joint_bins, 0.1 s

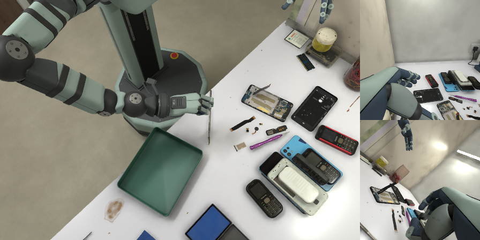R joints 127 57 10 120 -34 1 -90, 491 -169 97, 38 47 -80, 58 55 60, 10, tips 14 23 90, 14 55 92, 5 37 62, -9 34 56. L joints 140 59 47 121 29 7 4, 532 154 240, 19 -73 -66, -97 -26 1, 81, tips 13 10 103, 18 -89 104, 3 -89 105, -11 -90 102. Torso joints 623. Camera 725 -434 803, -34 25 -91, 70 71 -7

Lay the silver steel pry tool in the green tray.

127 119 130 122 136 123 143 33 128 128 128 128 128 128 128 128 128 128 128 128 128 128 128 128 128 128 128 255 128 128 128 128 128 128 128 128 128 128 128 128 128
